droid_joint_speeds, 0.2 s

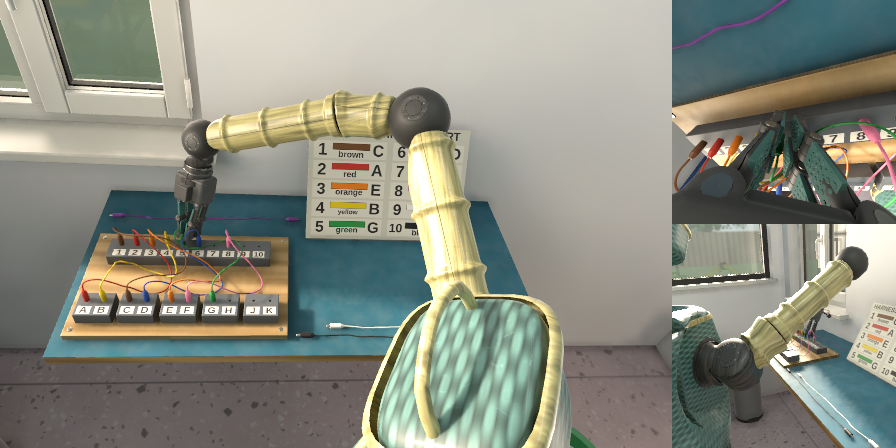R joints 132 37 33 87 -32 -63 -82, 815 -273 78, -5 34 -94, -99 -14 0, 10. Torso joints 465. Base. Camera 105 245 931, 37 -62 -69, -81 -58 10

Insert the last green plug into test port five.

[-0.02, 0.00, 0.00, -0.01, 0.00, 0.02, -0.01, 1.00, -0.001, 0.000, 0.000, 0.00]
